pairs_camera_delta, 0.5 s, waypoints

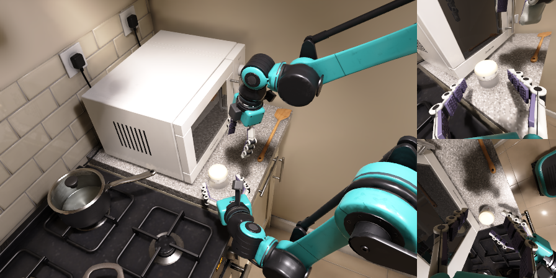R 87 7 936, -11 64 76, 40 73 -55, 82. L 40 133 963, -20 -38 90, 97 -22 12, 92. Camera 827, -7 -71 -70

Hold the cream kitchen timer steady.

L: position x=-6 y=+0 z=+52 rotation rx=-0.1 ry=+0.0 rz=+0.0
